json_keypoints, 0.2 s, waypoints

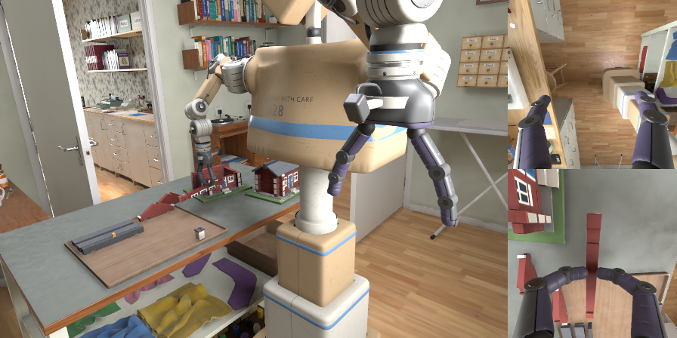R 24 -509 102, 0 1 -100, 11 99 1, 10, tips 0 -14 130, 0 13 130. L 408 391 399, 0 0 -100, 0 -100 0, 126, tips 0 75 146, 0 -74 147. Base. Camera 809 569 575, -67 -68 -30, -70 71 -5
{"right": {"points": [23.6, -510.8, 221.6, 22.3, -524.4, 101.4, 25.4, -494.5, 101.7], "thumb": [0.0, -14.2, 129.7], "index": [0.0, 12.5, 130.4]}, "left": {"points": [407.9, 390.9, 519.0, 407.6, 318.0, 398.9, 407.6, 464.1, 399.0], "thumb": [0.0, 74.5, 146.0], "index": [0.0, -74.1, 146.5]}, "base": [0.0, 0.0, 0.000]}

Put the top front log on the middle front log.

{"right": {"points": [-70.5, -558.8, 234.6, -71.7, -567.9, 114.6, -69.6, -548.0, 114.7], "thumb": [0.0, -2.4, 122.0], "index": [0.0, -5.1, 118.7]}, "left": {"points": [408.3, 390.8, 518.6, 408.1, 317.9, 398.6, 408.1, 464.0, 398.7]}, "base": [-0.7, 0.0, 0.000]}
